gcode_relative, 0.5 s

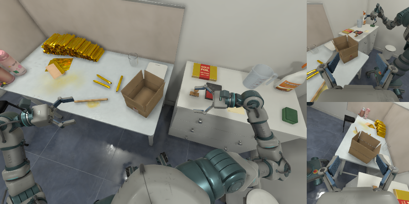R 327 -314 310, 55 75 -36, 83 -43 35, 96. L 449 197 344, -1 -98 -21, -100 2 -4, 96. Base. Camera 107 -24 828, 46 -18 -87, -36 -93 0

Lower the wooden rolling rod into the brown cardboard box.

T1 G91 G1 X0.1 Y1.7 Z0.5 A-0.2 B0.0 C0.0 S96.0
T2 G91 G1 X0.1 Y1.7 Z-0.4
M100 (base) 54.5 115.3 -14.5
